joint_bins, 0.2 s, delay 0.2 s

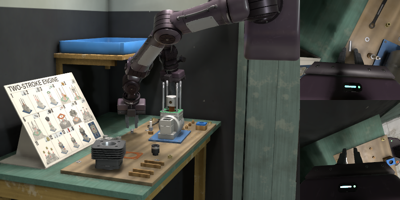R joints 100 40 -134 76 -69 6 -126, 515 -400 135, -9 -28 -96, -95 31 0, 22. L joints 78 -3 -126 46 -28 18 -94, 608 -83 50, 16 -42 -89, -93 -36 0, 24. Torso joints 810. Base. Camera -92 1596 475, 34 -92 -17, -94 -35 0

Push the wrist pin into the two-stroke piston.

128 128 128 128 128 128 128 51 123 124 126 119 129 131 127 56 128 128 128 128
